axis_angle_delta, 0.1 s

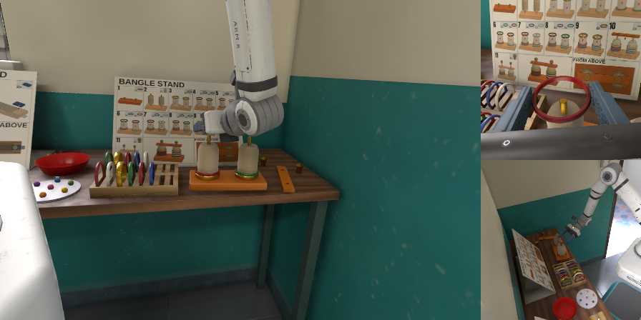R 547 249 167, 19 93 -31, 98 -19 0, 67. Base. Camera 164 -290 302, 64 70 -32, 75 -66 7

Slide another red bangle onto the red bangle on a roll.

position: 0.1 0.3 -0.8; rotation: 0.13 0.99 0.00 0.5; gripper: 6.3
base: 0.0 0.0 0.0
